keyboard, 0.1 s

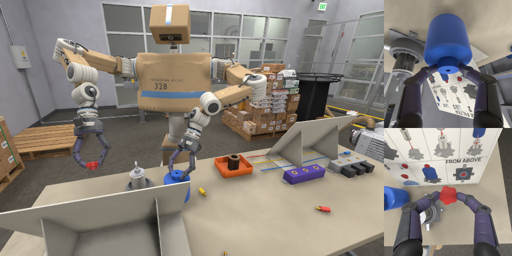R -324 318 483, 18 85 -49, -98 10 -18, 29, tips 0 -23 145, 0 23 145. L -56 410 550, -37 80 -47, 79 0 -62, 36, tips 0 27 145, 0 -26 146. Base. Camera 540, 0 37 93, 100 0 0

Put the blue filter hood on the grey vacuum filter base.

R> x15 L> a10 r21 w3 e1 x15
